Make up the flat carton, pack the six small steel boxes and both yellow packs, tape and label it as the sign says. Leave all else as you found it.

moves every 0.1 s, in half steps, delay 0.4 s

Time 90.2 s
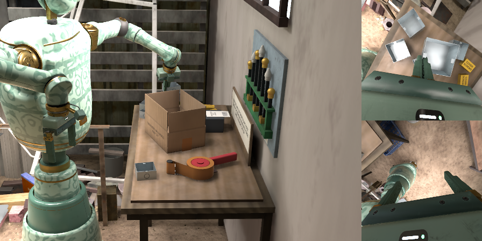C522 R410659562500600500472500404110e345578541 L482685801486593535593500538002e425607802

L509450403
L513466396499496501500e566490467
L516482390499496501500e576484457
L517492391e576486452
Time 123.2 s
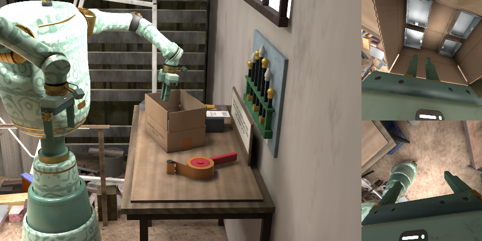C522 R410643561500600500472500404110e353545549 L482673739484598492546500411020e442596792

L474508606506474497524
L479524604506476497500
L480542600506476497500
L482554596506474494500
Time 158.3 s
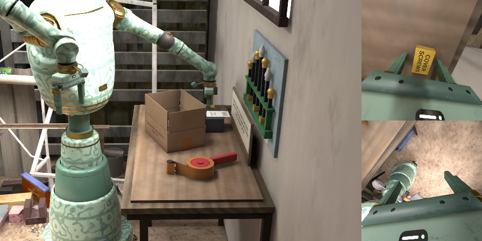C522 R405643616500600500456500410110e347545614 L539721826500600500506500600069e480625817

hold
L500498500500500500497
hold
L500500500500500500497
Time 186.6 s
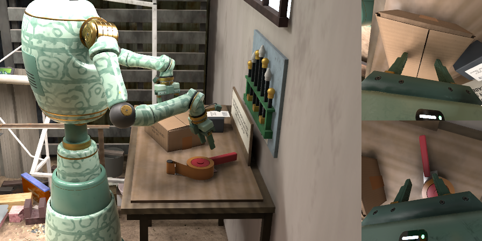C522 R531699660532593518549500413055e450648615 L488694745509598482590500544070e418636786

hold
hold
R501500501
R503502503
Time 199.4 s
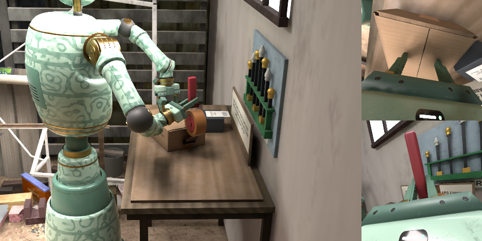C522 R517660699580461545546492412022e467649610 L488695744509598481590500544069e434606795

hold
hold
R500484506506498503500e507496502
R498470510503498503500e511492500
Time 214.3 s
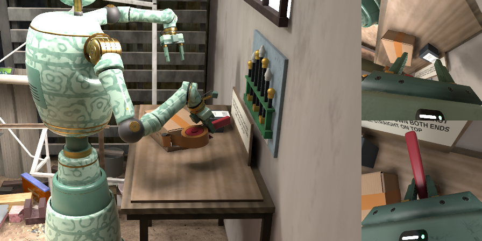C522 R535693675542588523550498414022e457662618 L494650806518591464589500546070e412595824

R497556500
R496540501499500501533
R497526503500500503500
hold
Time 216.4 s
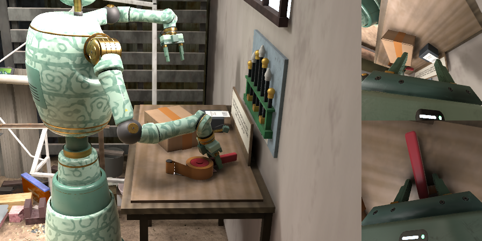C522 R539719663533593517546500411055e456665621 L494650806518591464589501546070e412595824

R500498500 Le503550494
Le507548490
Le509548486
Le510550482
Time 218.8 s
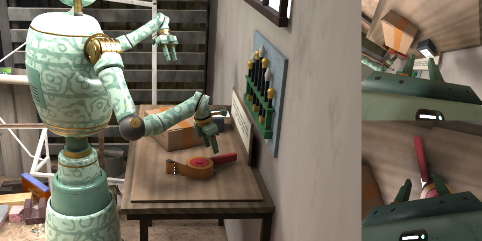C522 R533699662526596513548499412055e461657613 L489651812531579447569520570034e411636816

R494396551494496514500e579422532 L468504539433466512500e463528499
R491396551494496511500e570426541 L467504541429472513500e473520495
R482400553494496511500e562428543 L467504541426474513500
R474404556496496513500 L467504541429476513500
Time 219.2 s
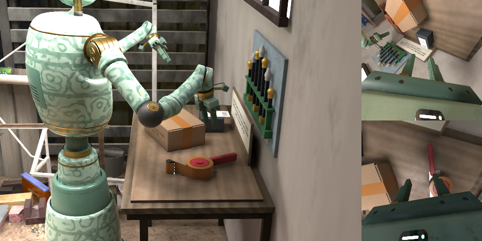C522 R531675674517598508551499414055e482639615 L482653821554553435532559574034e395648819

R467410557496496513500 L470504538436478512500
R465418553494496511500e539414543 L475504535446482510500
R471438539494498508500e525426529 L483504525460486508500
R480458525497498506500e514448520 L488500514476492504500
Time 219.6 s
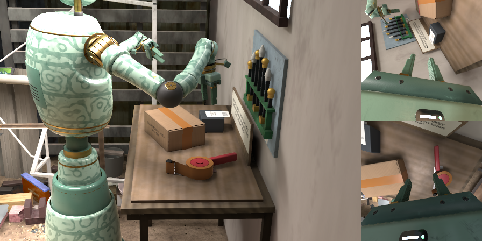C522 R530656683509599504553499415055e493627622 L476654829565526428513589544034e390652818

R490480513e506476509 L494500506487496501500
R499492504501500501500
R500500500
hold
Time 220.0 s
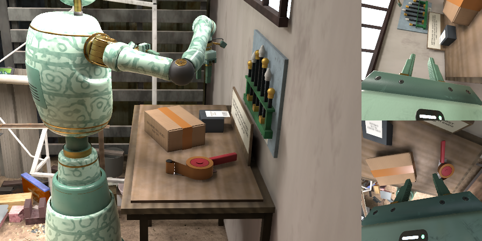C522 R523638695501600499555499416055e502608631 L470655837574502433500600503034e384655817

hold
hold
L500498497
hold
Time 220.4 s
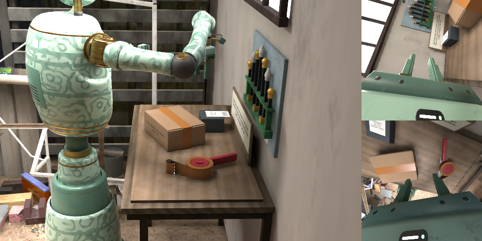C522 R522637696500600499555500416055e502607632 L470655837575499434500600499034e384655817

hold
hold
B500501497
B501504489
B503508477
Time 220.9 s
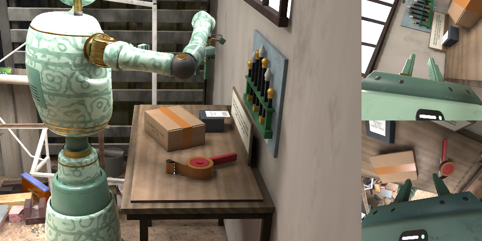C522 R522637696500600500555500416055e502607632 L470655837575500434500600500034e384655817

R499498501 B505512464
B506515453
B507518444
L499498499 B509521436
B510523429
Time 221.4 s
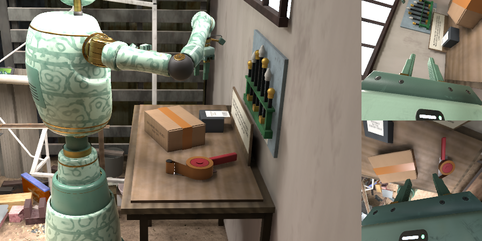C522 R521637692500600500551500414055e497607628 L476655835572500430500600500034e390655820

B510524425
B510524424
B510525424
B510524425
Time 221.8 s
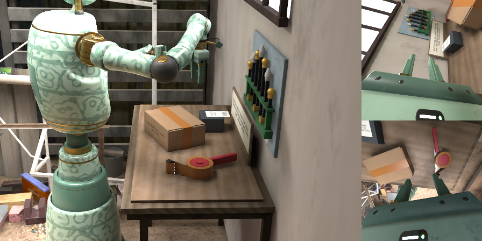C522 R516636679500600500537500407055e484607620 L493655828560500420500600500034e404655826

B510523430
B509521436
B507518444
B506514454
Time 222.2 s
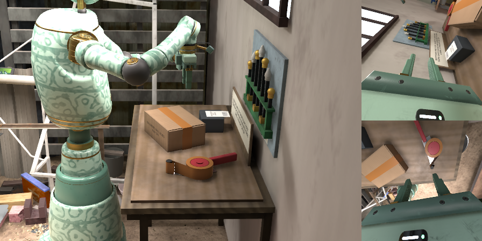C522 R503636660500600500512500401055e454607611 L519655809538500407500600500034e436655830

B504511466
B503508477
B501504489
hold
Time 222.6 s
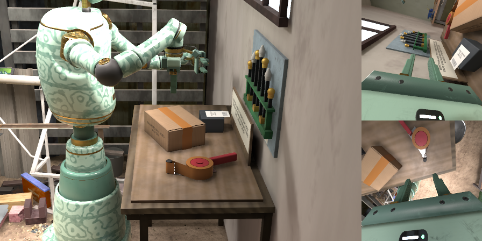C522 R491636649500600500494500400055e435607609 L535655793520499402500600499034e455655828

hold
hold
hold
hold
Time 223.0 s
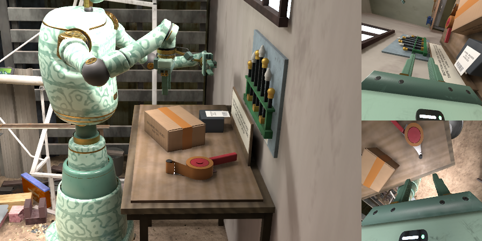C522 R487636646500600500488500401055e431607609 L539655787514499401500600499034e460655827

R500504500e497496497 L500504500
R500516500e494494494 L500516500e500514508
R500530500e496502493 L500530500e497528514
R500540500e496516493 L500542500e497540514
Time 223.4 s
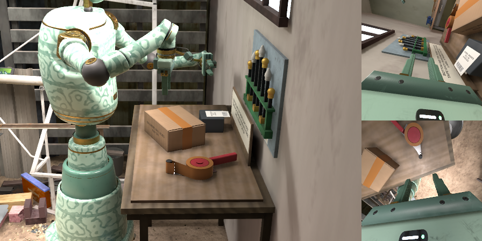C522 R487636646500600500488500401055e431607609 L539655787514500401500600499034e460655827

R500550500e496526493 L500552500e498546510
R500552500e499530493 L500552500e500546508
R500544500e501532496 L499546499e500546508
R500538500e503534494 L499540501e498546510
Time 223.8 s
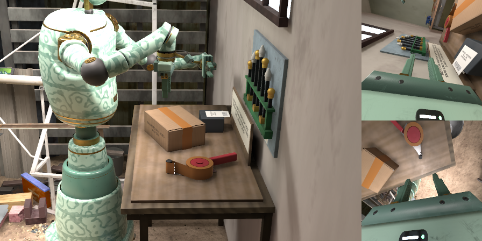C522 R487642646500600500488500401055e430608608 L539660787514500401500600500034e460661829

R499538501e504534496 L499538501e498546510
R499540501e503534494 L500540500e500546508
R499540499e503536494 L500540500500500503500e500546508
R499540499e504536496 L500538500e498546510
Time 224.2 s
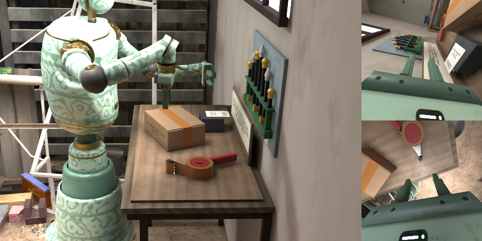C522 R488652646500600500488500401055e430615606 L539671787514500401500600499034e459671831

R499542499e504538496 L499540501500500500500e498546510
R500538500e504536496 L499538501e498546510
R499538501e504536496 L497538500e498546510
R497538500e504536496 L499538499e498544513
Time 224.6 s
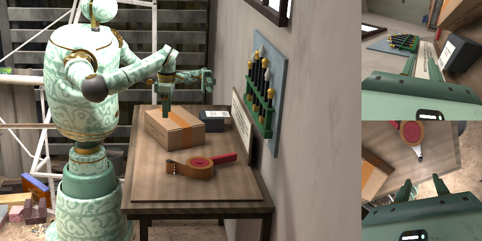C522 R488660646500600500488500401055e430621606 L539679787514500401499600500034e459679833

R497536500e504536496 L500534500e500542514
R499526501e506534494 L499526501e498540516
R497516500e504524496 L497514500499500499500e498528516
R497504500
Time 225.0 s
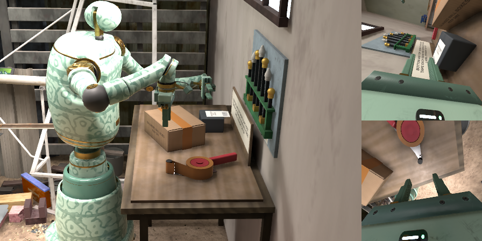C522 R488669646500600500488500401055e431629604 L539688787514500401499600500034e459689835

L497498500
hold
hold
hold
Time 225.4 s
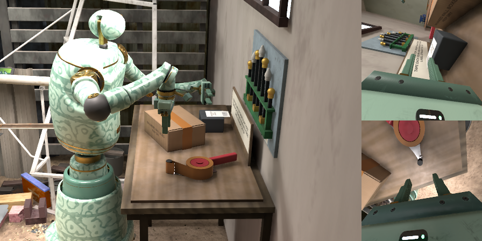C522 R487675646500600500488500401055e431636603 L539694787515500401499600499034e459697839

L514508497
L534518495501500499500e537496469
L557530490e562488449
L571538487e579472435
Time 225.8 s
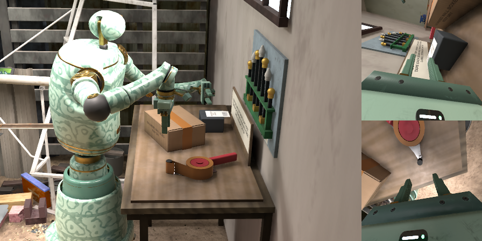C522 R487675646500600500488500401055e431636603 L539693787515499401500600499034e459697839

L567536483e582458435
L554528475503500500500e574450442
L533518471503500500500e546466455
L515508469e519492473
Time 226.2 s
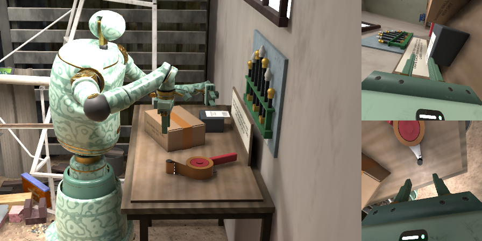C522 R487675646500600500488500401055e431636603 L546697786514500401500600500034e466695832

L505504482
hold
hold
hold
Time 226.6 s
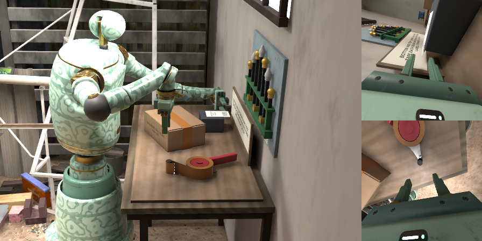C522 R487675646500600500488500401055e431636603 L557703781513500401500600500034e481686820

hold
L500498483
L502498465
L505498453
L505498453
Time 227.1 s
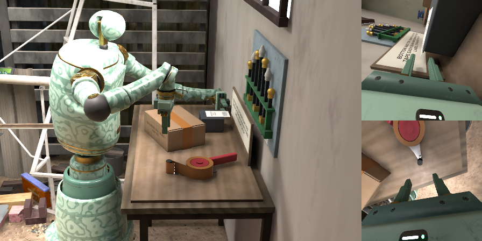C522 R487675646500600500488500401055e431636603 L558704778514500401500600500034e481687818

L503498460
L502500473
L502498487
hold
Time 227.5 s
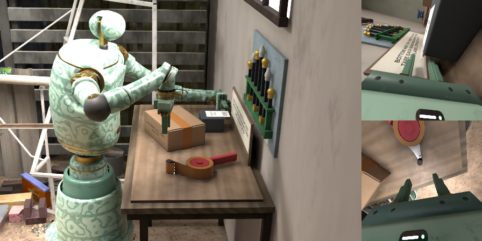C522 R487675646500600500488500401055e431636603 L558704772514500401500600500034e481689815

L499498499
L499500499500500500466
hold
hold
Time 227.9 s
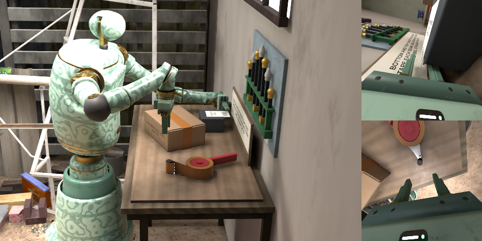C522 R487675646500600500488500401055e431636603 L559704766514500401500600501034e481690812

L499498501
hold
hold
hold
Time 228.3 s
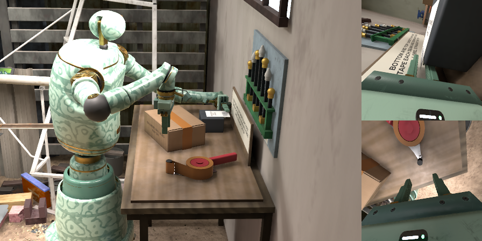C522 R487675646500600500488500401055e431636603 L559703765514500401500600500000e481689812

hold
L499498501
L496486501
L493470501
L489460500
L487454501
L482450501
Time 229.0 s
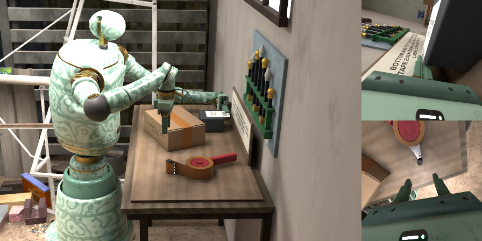C522 R487675646500600500488500401055e431636603 L559703765514500401500600500000e480690813

L477452500
L479458498
L482468498
L487484498
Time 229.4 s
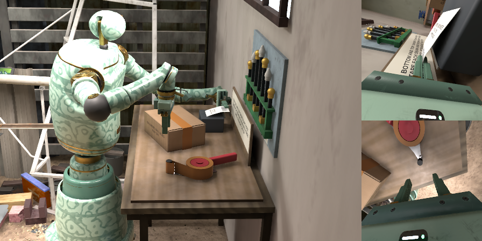C522 R487675646500600500488500401055e431636603 L558696765514501401500600501000e478693815

hold
L499498501
hold
R497498500 L499496501
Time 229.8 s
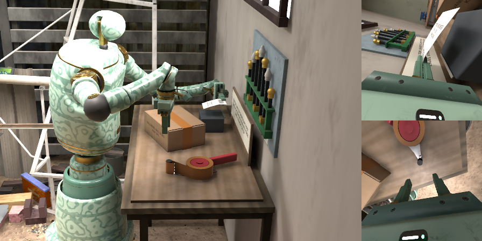C522 R487675646500600500488500401055e431636603 L553687765514501401500600501000e474696819

R497488500e496486501 L497486500e500484508
R497470500499500499500e494468503 L497468500e498460513
R497454500e493452504 L497452500499500499500e498442510
R496446501e493446507 L497446500e498438507
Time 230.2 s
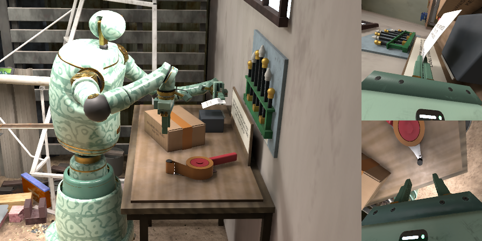C522 R487675646500600500488500401055e431636603 L553686765514501401500600501000e474696819

R499446501e494446506 L500448500e500440506
R500454500e494452506 L501454501e500444500
R500462500e496456504 L500464500e499448496
R500474500e496460504 L499476499e499450490
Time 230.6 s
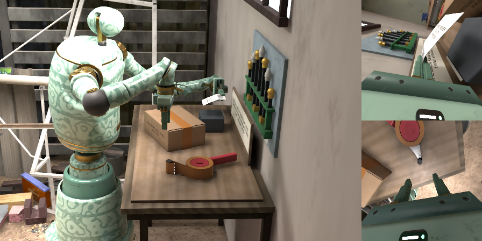C522 R487668646500600499488499401055e430627604 L552678765514500401501600500000e473685821

R501490501e497476503 L500490500501500501500e500468492
Le500488497
R501500499501500501500
L500498500
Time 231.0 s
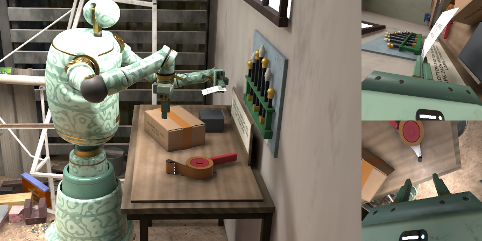C522 R487658646500600499488499401055e429617605 L553669765514500401501600500000e473673820

hold
hold
B499498503
B497493508
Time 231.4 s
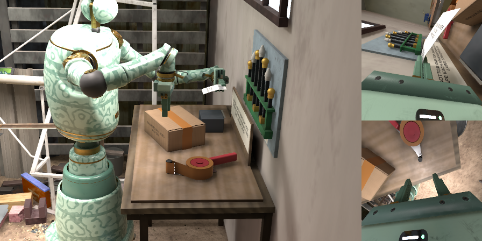C522 R487658646499600500488500401055e429616606 L553669765514500401500600500000e473672820

B494488515
B492483521
B490479526
B488474531
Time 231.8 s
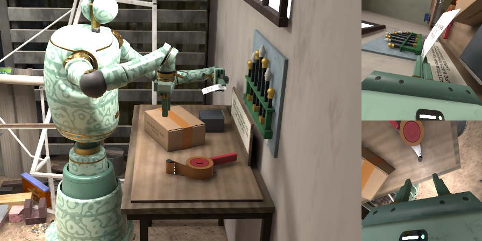C522 R488658646499600500489500401055e430616605 L552669766515500401500600500000e471672819

B486470536
B485466541
L499498499 B484463546
B482460550
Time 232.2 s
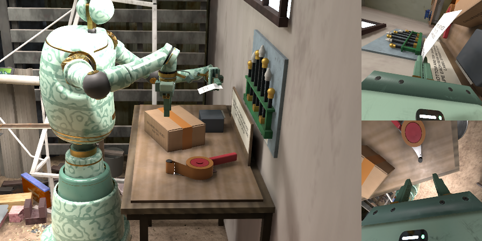C522 R489658645499600500495500400055e435616600 L546669769521500402500600500000e460672817

B481457552
B481454555
B480453557
B479451559
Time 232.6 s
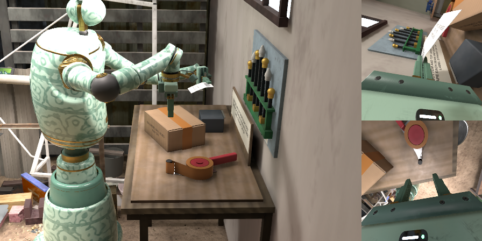C522 R492658644499600500506500400055e442616594 L534669774532500405500600500000e446672813

B479450560
B479451561
B479451560
B479451559
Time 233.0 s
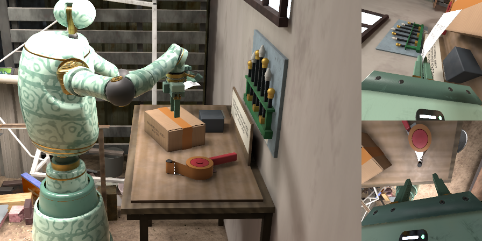C522 R497658643499600500525500403055e459616584 L514669779549500413500600500000e417672798

B480452558
B480455555
B481457553
B483460549
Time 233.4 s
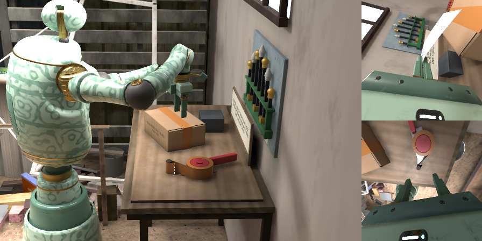C522 R502658644500600500542500409055e475616578 L494669780564500423500600500000e395672782

B484462546
B485466541
B486470536
B488474532
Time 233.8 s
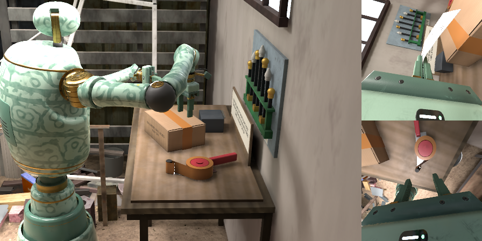C522 R506658644500600500557500418055e491616576 L476669778576500435500600500000e379672764

B490479527
B492483521
B494488514
B497493508
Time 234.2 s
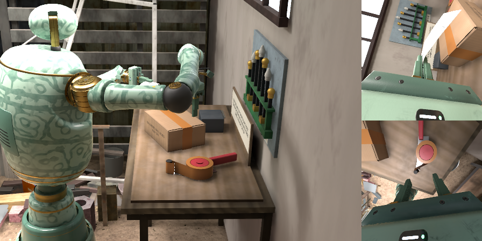C522 R509658645500600500566500425055e501616575 L463669774583500445500600500000e369672749

hold
hold
hold
hold
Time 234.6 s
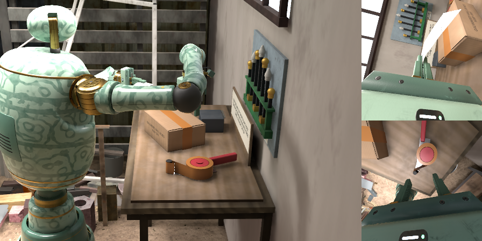C522 R511658646500600500570500429055e506616576 L458669772586500449500600500000e365672743

R493504521500504500492 L509500486500490500500
R487508546500506500500 L517504472500478500500
R478514572500510500500 L525506457500464500500
R470518590500514500500 L532506444500454500500
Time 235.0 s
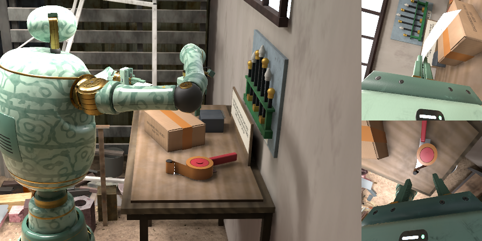C522 R511658646500600499571500429055e506616576 L457669772586500450500600500000e365672743

R469518597501514499500 L535506438500448500500
R470518599503514500500 L535504438499446499500e482562409
R472518597503514500500 L532500438500448497500e507558395
R470518596503514500500 L529500441500450497500e536552373
